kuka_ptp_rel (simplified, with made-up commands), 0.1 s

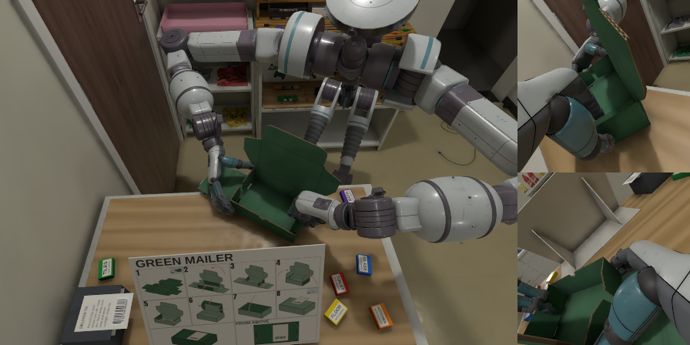R joints 73 81 -47 132 71 -19 89, 631 -170 56, 5 93 -36, 98 -11 -16, 119, tips 21 -23 146, 29 139 147, 6 140 149. L joints 132 49 -94 109 126 -51 -49, 659 26 56, -3 -20 -98, 10 97 -20, 5, tips 21 -40 153, 24 -76 154, 9 -54 90. Torso joints 240. Base. Camera 1091 73 818, -56 -24 -79, -40 91 1

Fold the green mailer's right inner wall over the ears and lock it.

L: GRIP(0.0)
L: SET_thumb({thumb_x 1.1, thumb_y -6.7, thumb_z -3.7})
L: SET_index({index_x 1.5, index_y 5.0, index_z -2.8})
L: SET_middle({middle_x 0.0, middle_y 0.8, middle_z -1.0})
